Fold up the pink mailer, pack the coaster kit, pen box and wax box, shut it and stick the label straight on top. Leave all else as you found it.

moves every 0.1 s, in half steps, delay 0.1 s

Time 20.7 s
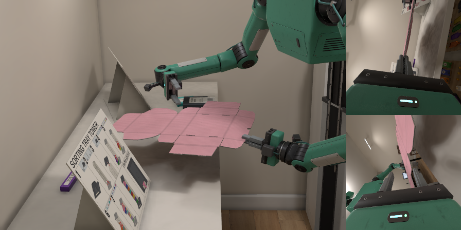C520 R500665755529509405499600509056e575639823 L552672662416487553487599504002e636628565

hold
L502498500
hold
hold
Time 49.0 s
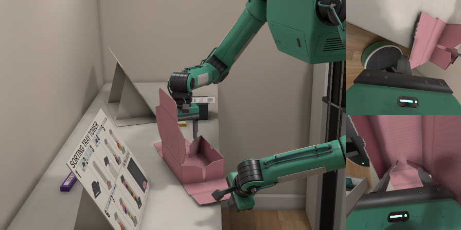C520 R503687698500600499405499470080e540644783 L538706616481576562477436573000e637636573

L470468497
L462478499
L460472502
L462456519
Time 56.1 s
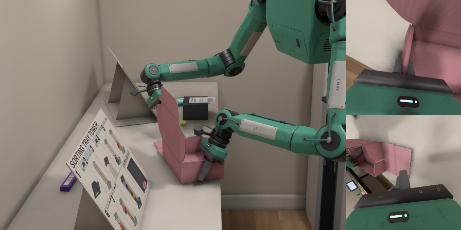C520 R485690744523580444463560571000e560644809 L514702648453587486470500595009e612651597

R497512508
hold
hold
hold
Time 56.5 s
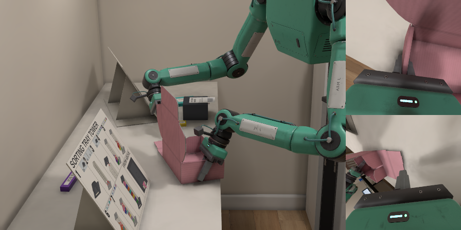C520 R484694747520576439477565573000e562645808 L514702648453587486470500595009e612651597

hold
R505516494 L500502498506500505500
R509534491500502502500 L500504498514500505500
R509536485 L500504498518500504500
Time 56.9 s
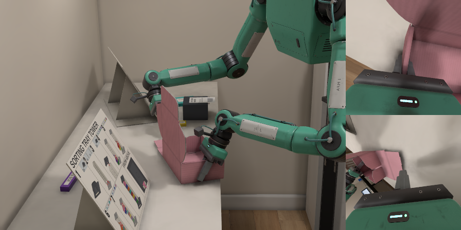C520 R484696747520576439477565573000e562646808 L514702648453587488470497595009e612651596

R510526481500502500500 L500504498516500503500
R510514475 L500502498510500505500
R513506471
R513500465
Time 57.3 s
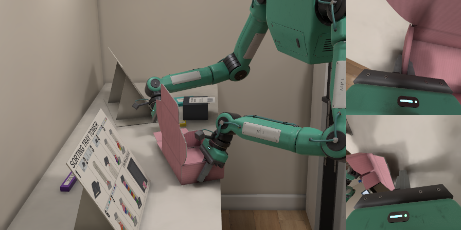C520 R486701742519576438478565573000e564648805 L514702648452588496470488595009e615650594

R513498463 L500502500498500502500
L500502500494500499500
R503492494 L500502500488500499500
R506456482 L500502500484500499500
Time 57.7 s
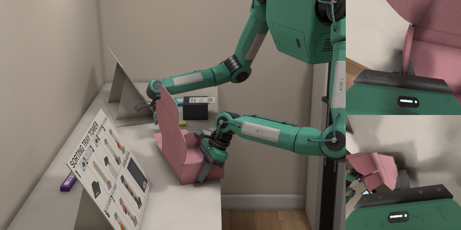C520 R488701737519576438478564573000e565649803 L514702648453588494470491595009e614650595

R516416455 L500502502484500499500e479500510
R525400428500502504500
R528406416499506506512
R530428414505508512500e507518470
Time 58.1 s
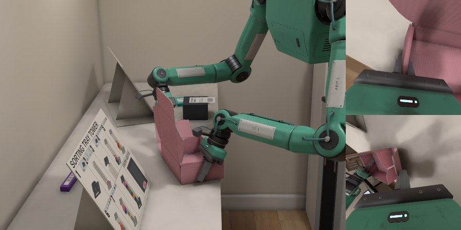C520 R490685727517577438477564573000e565649803 L514702648456589486469500595009e611650596

R528450418511510517530e509520465 L500500500
R525476424512512521500
R522492430512512523529
R519514447512512523500
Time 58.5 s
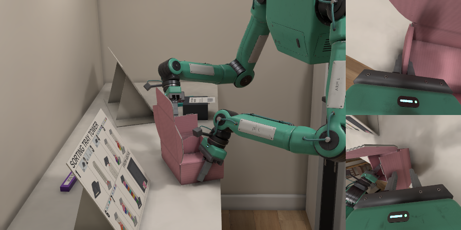C520 R496677710502582443476555580045e567652797 L514702648455588486470499595009e611650596

R514526461510510523500 L500502500498500502500
R513532463508508519495
R516532459509506517492
R511538469513504515500
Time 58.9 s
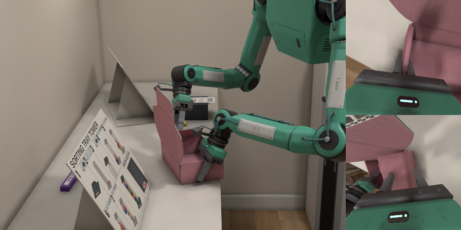C520 R498681701485585450474545585053e572656791 L514702648455588486470500595009e611650596

R507542485517502516491
R502540498523502512500
R504540502529500509500
R502540502533500509500
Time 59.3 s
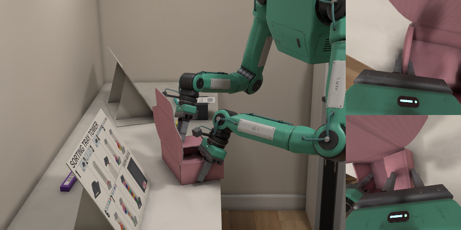C520 R499689698475589463472530591044e574657787 L514702648456589486470500595009e610650596

R502542504535500511497
R502548504533500511500
R500550504529500509500
R500534504518500504500
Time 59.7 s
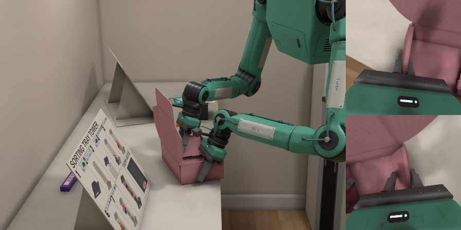C520 R499698699468594485471505595041e572658782 L514702648456589486470500595009e610650596

R500516504506500501479
R499504508 L500500500
R501500508500500500490
R501500512502500500490
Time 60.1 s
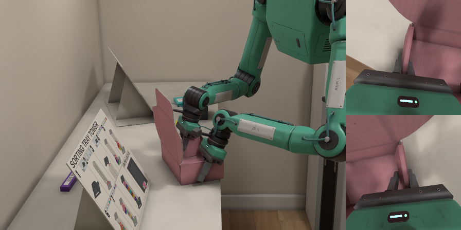C520 R499701700467594489471501596026e571658781 L514702648456589486470500595009e610650596

R499498514502498500490
R499500512504498500490
R499500508504500500490
R500500504502500500492
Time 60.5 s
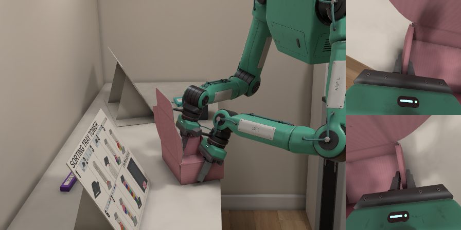C520 R498700702468594489471501596014e572658782 L514702648456589486470500595009e611650596

R502500500502500500493
R502500498502500500495
R502500498500500500495
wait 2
R502502498497500510500
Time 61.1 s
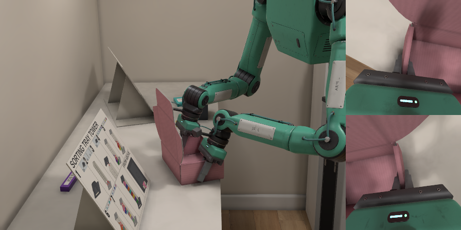C520 R498700702467594490471500596009e571658782 L514702648456589486470500595009e611650596

R502504498494500518500
R504510498492500525500
R504516498492500525500
R506524499494498518500
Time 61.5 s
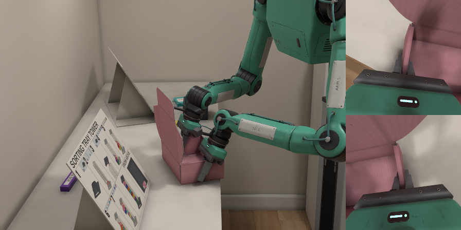C520 R498700702459590488471500596009e574658784 L514702648455588486470500595009e611650596

R508532499
R510532501498498502500
R512530501498498500506
R510528501
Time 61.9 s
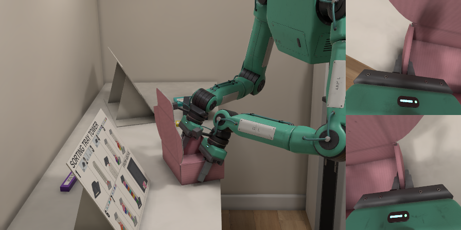C520 R497701702452587486471500596009e577658786 L514702648456589486470500596009e610650596

hold
hold
hold
hold
R506526499
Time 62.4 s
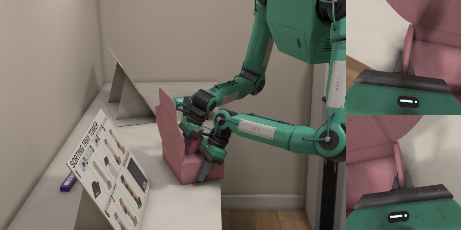C520 R498702702453587486471500596009e577658786 L515702648456589486470500596009e610650596

R506530499
R506532499
R506528499498498504520
R506514499
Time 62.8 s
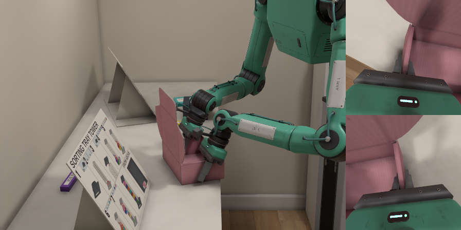C520 R498702702454588487471500596009e577658785 L515702648456589486470500595009e610650596

R506500499
R504496500
hold
hold
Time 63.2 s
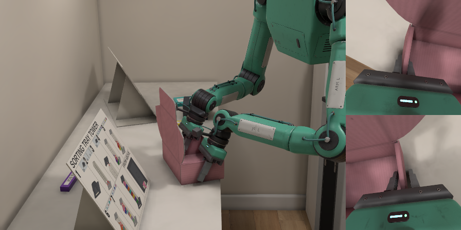C520 R498702702454588486470500596029e577659786 L514702648456589486471500596009e611650596

hold
R502502500
hold
R502496500
R504470500
